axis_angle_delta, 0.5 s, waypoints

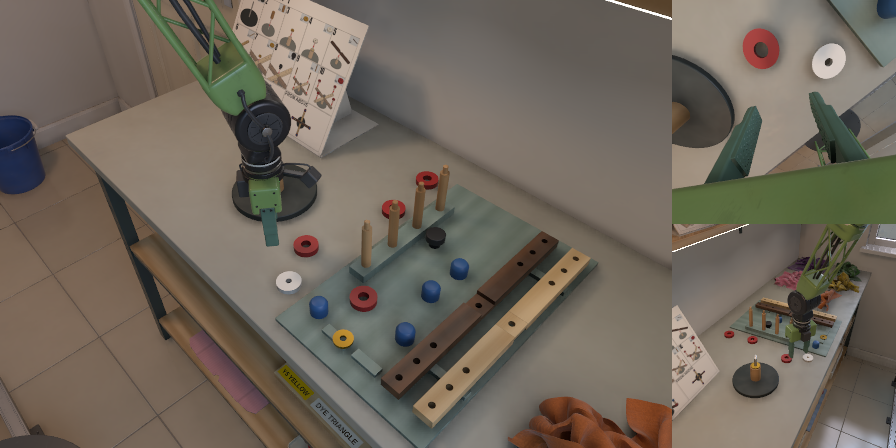R 731 44 74, 0 0 -100, -24 -97 0, 58. Base. Camera 596 -678 773, 24 68 -69, 93 -35 -2

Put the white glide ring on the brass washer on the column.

position: 0.5 -7.3 -3.1; rotation: -0.03 0.02 -1.00 8.5
base: 0.0 0.0 0.0
